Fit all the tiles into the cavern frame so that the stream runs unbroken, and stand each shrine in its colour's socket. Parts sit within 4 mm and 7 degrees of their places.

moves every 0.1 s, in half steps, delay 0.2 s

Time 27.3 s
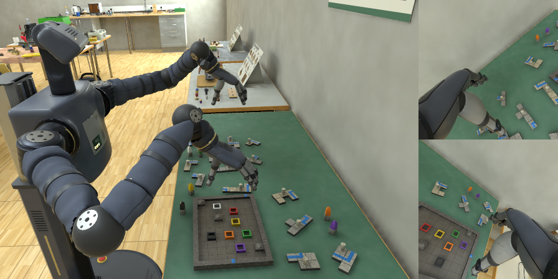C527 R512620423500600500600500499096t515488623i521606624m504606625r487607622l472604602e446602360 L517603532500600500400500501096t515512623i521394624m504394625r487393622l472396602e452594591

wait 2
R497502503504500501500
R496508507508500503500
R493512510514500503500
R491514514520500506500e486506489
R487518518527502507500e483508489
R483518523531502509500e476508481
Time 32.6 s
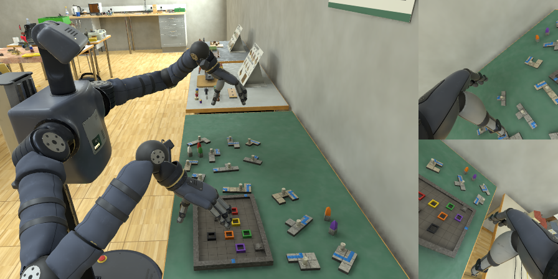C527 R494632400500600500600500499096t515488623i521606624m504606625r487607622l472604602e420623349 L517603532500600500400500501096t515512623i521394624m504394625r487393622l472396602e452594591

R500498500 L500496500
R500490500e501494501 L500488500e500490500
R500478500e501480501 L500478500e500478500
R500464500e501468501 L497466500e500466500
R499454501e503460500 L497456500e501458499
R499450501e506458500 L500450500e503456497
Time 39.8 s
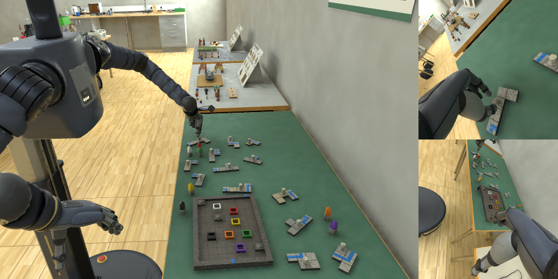C527 R435615363501600500551500586096t515488623i521606624m504606625r487607622l472604602e357597360 L483669601500600500482500402009t515470625i515437625m506456574r490460566l479461559e418579608

hold
hold
hold
hold
Lt500494500i500503501
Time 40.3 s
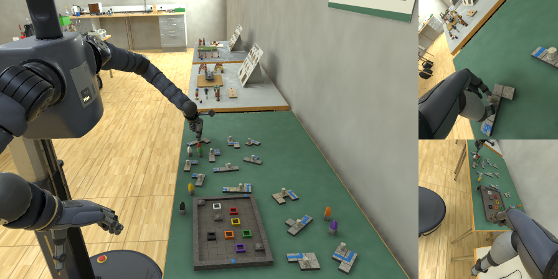C527 R435614363501600500551500586096t515488623i521606624m504606625r487607622l472604602e357597360 L483674601500600500482500402009t515470625i515437625m506456574r490460566l479461559e419581606

L501502501t500493500i500504501
Li501505500
L500502500t500498499i501508499
Lt501493498i502509498m500500499r500500499
Lt501487495i502514495m500500497r500500497l500500498
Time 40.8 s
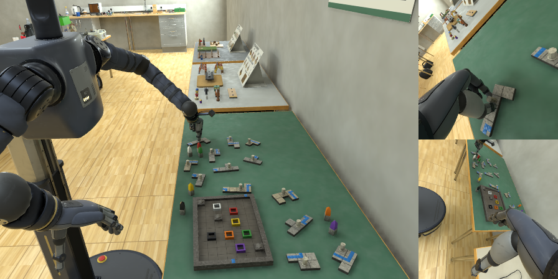C527 R435615363501600500551500586096t515488623i521606624m504606625r487607622l472604602e357597360 L483675601500600500482500402003t515466625i516439626m506456574r490460566l479461559e419581606

Lt502480493i503518492l500500497
Li503517493m500500497r500500497
L499498499i503518493m500500497r500500497l501500497
L501486493500502500500m500500497
L506470483500506500500m500500497r500500497l501499498
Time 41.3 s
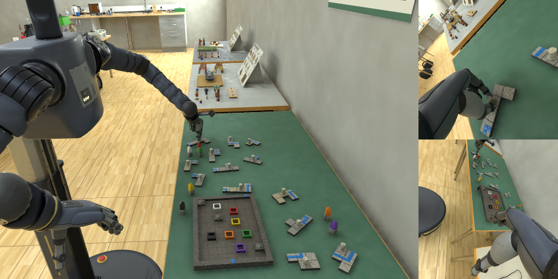C527 R435615363501600500551500586096t515488623i521606624m504606625r487607622l472604602e357597360 L483675601500600500482500402001t515465624i516442626m506456571r491460563l479461557e419582606

L514446458500516500500m500500497r499500497l500500498
L520428432500528500500
L527424405500536500500m500500497r500499497l500500498
L535434387500544500500e531496489
L539458380500548500500
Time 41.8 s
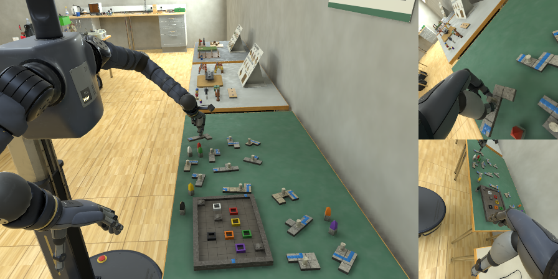C527 R435614363501600500551500586096t515488623i521606624m504606625r487607622l472604602e357597360 L486662589500600500467500406001t515465624i516442626m506456567r490460559l479461553e418578608

L538484379500546500500m500499497r499499499l500499499
L538496379500546500500
L536498380500548500500
L536500380500548500500r500499499l500499499e555522454
L536500380500546500500e557518449
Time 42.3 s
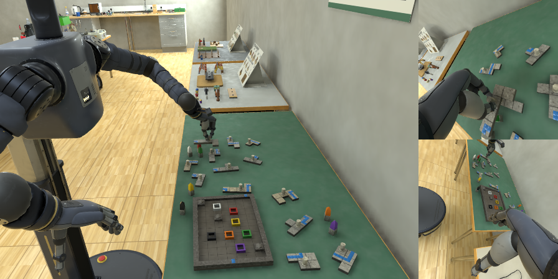C527 R435615363501600500551500586096t515488623i521606624m504606625r487607622l472604602e357597360 L497654556500600500429500429002t515465624i516442626m506455563r490459557l479460552e430583601

L538500379499546499500e554518447
L538500379499548499500e553518442
L536498380500548500500e551514438
L536498380500548500500e551510432
L536500380499546499500e549506432
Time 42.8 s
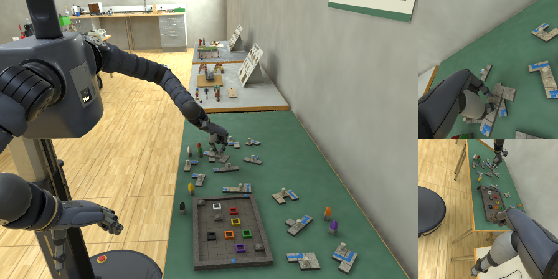C527 R435614363501600500551500586096t515488623i521606624m504606625r487607622l472604602e357597360 L509654519500600501404500472002t515465624i516442626m506455563r490458556l478459551e448589583

L536500380499546499500e546502430
L538498379499548499500e544498425
L538498379499548499500e542496420
L536500380499546499500e537492418
L536500380499546499500t503481493r500499500l500499500e534488410
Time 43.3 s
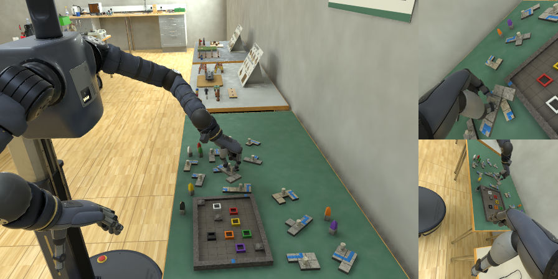C527 R435615363501600500551500586096t515488623i521606624m504606625r487607622l472604602e357597360 L518654489501600501401501513002t515465624i516442626m506455563r490458556l478459551e459590567

L538502381499546499500
L536510386499546499500
L530536400499540499500
L525558420499532499500
L516554451499520499500
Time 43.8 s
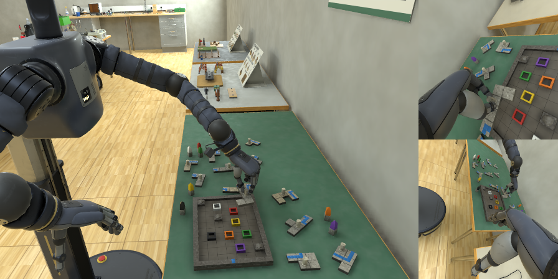C527 R435615363501600500551500586096t515488623i521606624m504606625r487607622l472604602e357597360 L529656457502600501416501554002t515465624i516442626m506455563r490457556l478458551e468587540

L509538477499508499500
L503526494
L501514501
L501506501
hold
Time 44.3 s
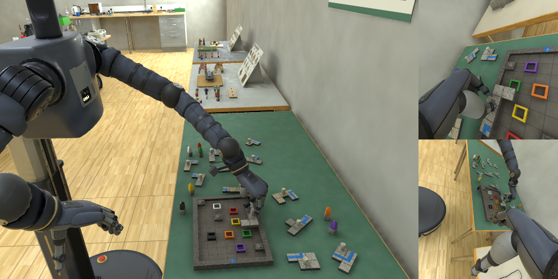C527 R435615363501600500551500586096t515488623i521606624m504606625r487607622l472604602e357597360 L532667447502600500423501564002t515465624i516442626m506455563r490457556l478458551e465591521

hold
hold
L500500503
L499502504499500501500
L499506504497500503500
L499508504
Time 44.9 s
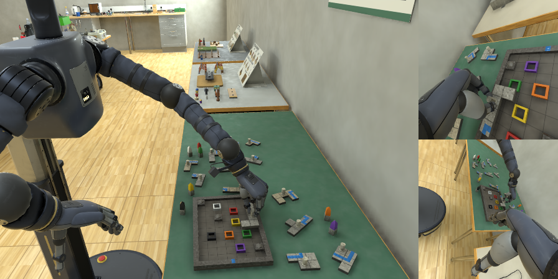C527 R435615363501600500551500586096t515488623i521606624m504606625r487607622l472604602e357597360 L532668447502600500423502564002t515465624i516442626m506455563r490457556l478458551e465592521

L499510501
L500510500
L501510499
L504508499500502500500
L503508497
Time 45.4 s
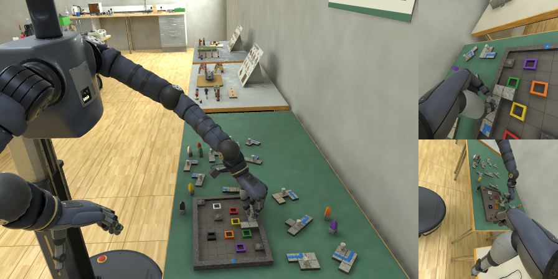C527 R435615363501600500551500586096t515488623i521606624m504606625r487607622l472604602e357597360 L531670448501600499423501564002t515465624i516442626m506455563r490457556l478458551e464593520

L501506499500502500500
Lt504482494
hold
hold
Lt501490497i501509497
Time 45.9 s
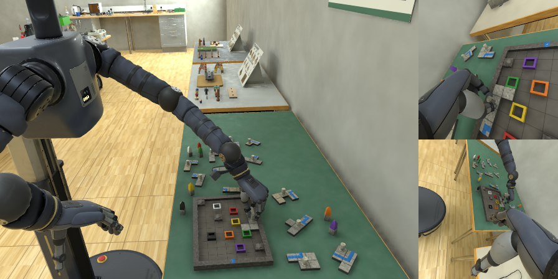C527 R435615363501600500551500586096t515488623i521606624m504606625r487607622l472604602e357597360 L532672447501600499424501565002t515465624i516442626m506455563r490457556l478458551e463593518

Lt499500500i500499500
Lt500501500i500498500
Lt500503500i500498500
Lt500504500i499497500
Li499497500
Li499497500m500500501r500500501l500500501
Lm500501505r500502503l501502503
Lm500501504r500503504l501503504
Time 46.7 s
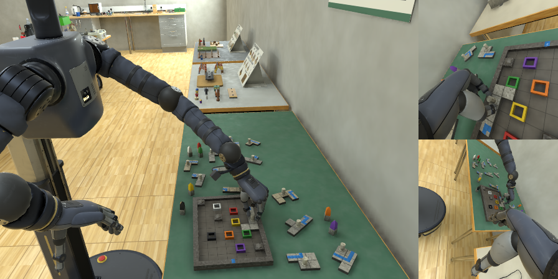C527 R435615363501600500551500586096t515488623i521606624m504606625r487607622l472604602e357597360 L532672447501600499424501565009t515470625i515437626m506455563r490457556l478458551e463593518

Lm500501507r500503505l500501503
L499494501m500500503r500501506l500501502
L499482501l500500502
L501474507m500500502r500499503
L503470514r500500502l500500502e515482530
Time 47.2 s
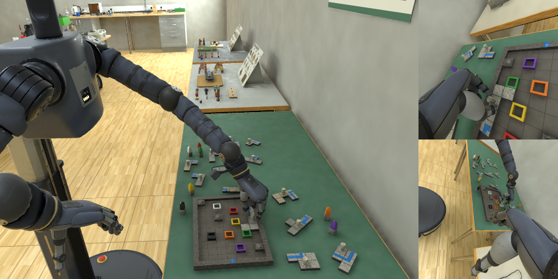C527 R435615363501600500551500586096t515488623i521606624m504606625r487607622l472604602e357597360 L532670447501600499424501565009t515470625i515435626m507456569r490460564l478460556e464593520

L505476534500498500500e515484547
L508490562500496500500m500500502r500500501l500500502e511492565
L512498592500494500500m500500502
L515500609500494500500m500500502
L516500619500494503500m499500502l501500501
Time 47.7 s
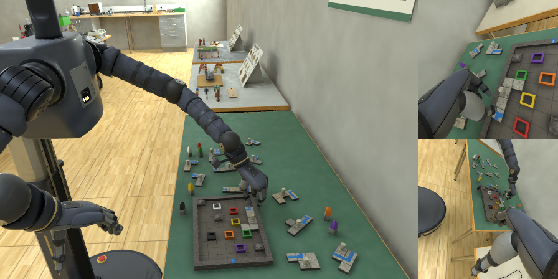C527 R435615363501600500552500586096t515488623i521606624m504606625r487607622l472604602e357597360 L533666458501600499423501563009t515470625i515435626m507457572r490460566l478460558e467590530

L515500620500494503500
L516500619500492500500e488486582
L516500619500492500500
L518500620501494501500
L516502622501494501500
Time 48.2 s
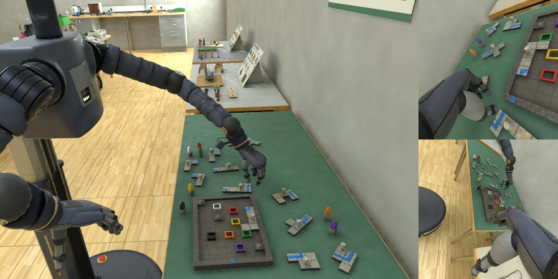C527 R435614363501600500551500586096t515488623i521606624m504606625r487607622l472604602e357597360 L538666490501600499419501558009t515470625i515435626m506457574r490460566l479460559e464589554

L516500622500492500500
L518500620500492500500
L518500617500494500500e480490542
L516500619500494500500
L516500608500494500500
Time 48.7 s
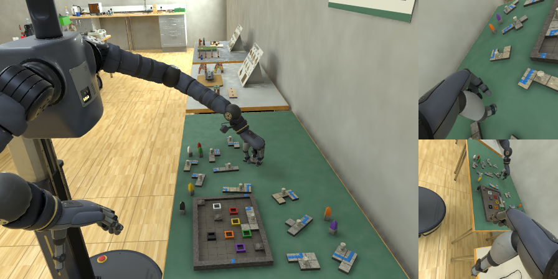C527 R435614363501600500551500586096t515488623i521606624m504606625r487607622l472604602e357597360 L542666527501600500415501552009t515470625i515435626m506457574r490460566l479460559e457586574

L512506589501494501500
L508514562501496501500
L505518534
L501516513
hold
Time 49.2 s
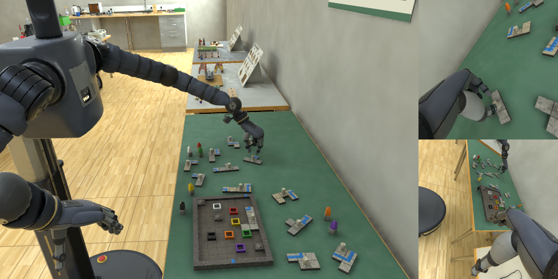C527 R435614363501600500551500586096t515488623i521606624m504606625r487607622l472604602e357597360 L545668548500600500413500548009t515470625i515435626m506457574r490460566l479460559e454588576

hold
L500500500
hold
L500512500
L500534500
L499536499
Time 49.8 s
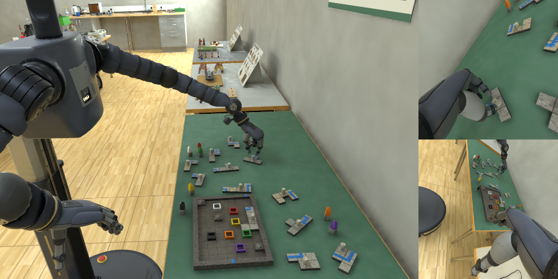C527 R435615363501600500551500586096t515488623i521606624m504606625r487607622l472604602e357597360 L545670549500600500413500549009t515470625i515435626m506457574r490460566l479460559e454589575

L499518499
hold
hold
hold
L500502500t500494500i501508500
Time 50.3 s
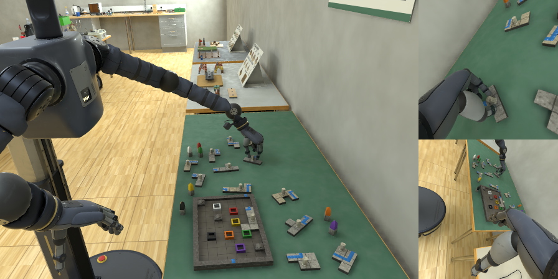C527 R435615363501600500551500586096t515488623i521606624m504606625r487607622l472604602e357597360 L545675548500600500413500549009t515470625i515435626m506457574r490460566l479460559e454592572

hold
L500502500t500494500i501508500
Lt501498499i501505498
Lt501492497i502510496m500500499r500500499l500500499
Lt502485495i503516494m501500497r500500497l500500497
Lt502480493i503518493
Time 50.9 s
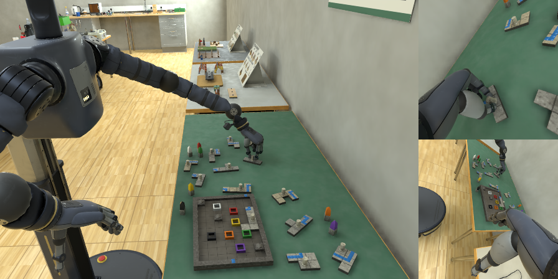C527 R435615363501600500551500586096t515488623i521606624m504606625r487607622l472604602e357597360 L545675548500600500413500548003t515468625i516442626m506457574r490460566l479460559e454592572

L500500500m500500497r500500497
L500498500m500500497r500500497l501499498
L497488494t502482494m500500497r500500497l501499498
L494474486500502500500m500500497r500500497l500499498
L486454466500508500500e496466535
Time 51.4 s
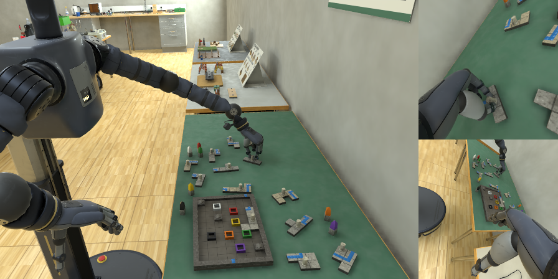C527 R435615363501600500551500586096t515488623i521606624m504606625r487607622l472604602e357597360 L545675548500600500412500548002t515466624i516443626m506456570r490460562l479460555e454592573

L475440443500514500500m500500497r500500497l500500498e496456541
L462450419500520500500e497466528
L454472402500522500500e503482509
L453488392500524500500m500500497r499499498l500499498e507494493
L453496392499524501500e511502483
